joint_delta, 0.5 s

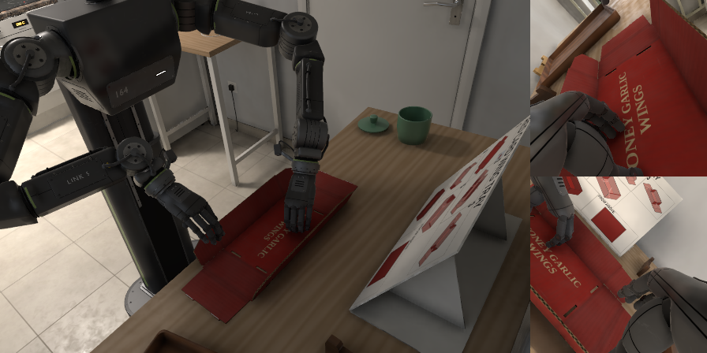R joints 40 57 -71 134 14 -73 70, 427 -150 96, 14 2 -99, 98 16 14, 81, tips 14 -10 103, 17 86 105, 4 87 105, -11 86 103, -24 83 89. L joints 74 30 -107 82 97 -29 -27, 521 45 15, 0 0 -100, -33 94 0, 43, tips 13 -11 104, 18 -67 105, 3 -67 105, -10 -68 102, -23 -69 92. Torso joints 797. Base. Camera 956 -490 682, -55 57 -61, 77 63 -10

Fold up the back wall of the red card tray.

R501500501501502499500500t500500500i500503498m500503500r500505499l500504498 L500500502501498498503505t500501501i500495500m499497502r500500500l500500500 T499 B500500500
